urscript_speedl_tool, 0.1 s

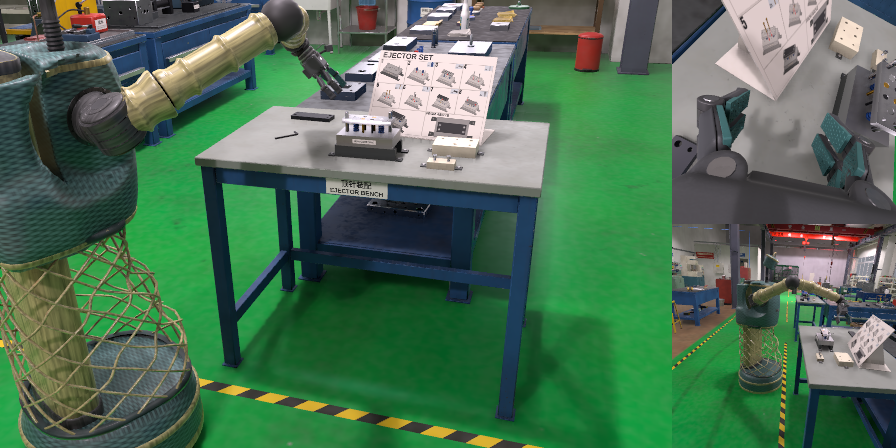R -8 548 2267, 65 75 -10, -15 0 -99, 90. Base. Camera 706, -1 42 91, 100 3 0

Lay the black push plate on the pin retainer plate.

speedl(in_tool([-0.160, -0.217, -0.058, -0.23, 0.03, 0.23]), a=5)
rq_move(48)
set_base([0.000, 0.000, 0.00])
